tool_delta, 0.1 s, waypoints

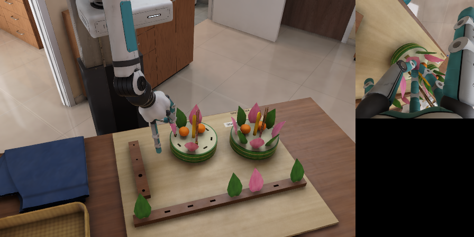R -38 685 765, 38 85 37, 92 -38 -7, 5, tips 0 -7 147, 109 -36 132, 7 10 148, -7 10 147, -110 -36 132. Base. Camera 818, 0 67 75, 100 1 0

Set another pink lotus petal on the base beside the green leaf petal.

R497498508500499498495t500505497i500500500m497496498r503496497l501500500 B500500500
